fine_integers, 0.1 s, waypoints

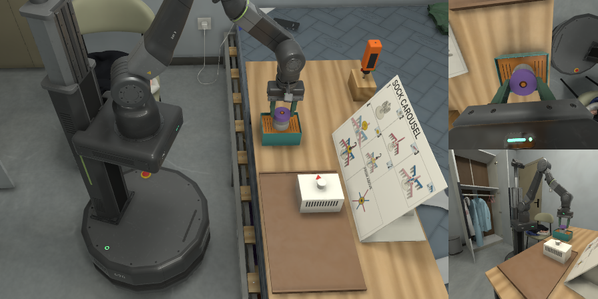R 512 152 438, 0 0 -100, -95 -32 0, 54. Base. Camera 625 -898 1448, -19 63 -76, 96 29 0
51247,15174,43809,25472,-18347,-51,5376,0,0,0

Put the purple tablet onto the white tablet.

51261,15161,42255,25426,-18447,-59,4937,-16,27,-8
